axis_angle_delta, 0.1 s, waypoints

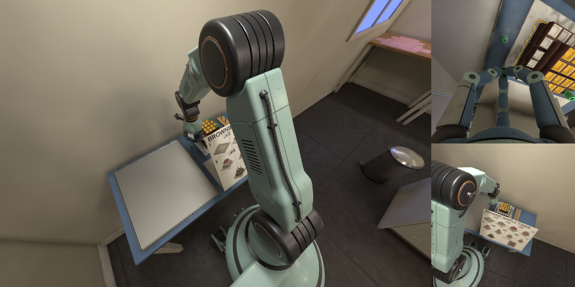R 466 -25 117, 0 0 -100, -12 -99 0, 9, tips 0 -11 147, 12 7 146, -11 6 146. Base. Camera 31 166 700, 48 -36 -80, -60 -80 0

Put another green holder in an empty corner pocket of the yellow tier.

position: 0.5 -5.5 3.6; rotation: 0.00 0.07 1.00 10.0; gripper: 0.0; thumb: 0.0 0.3 -0.2; index: -0.4 -0.3 -0.2; middle: 0.4 -0.3 -0.3
base: 0.0 0.0 0.0
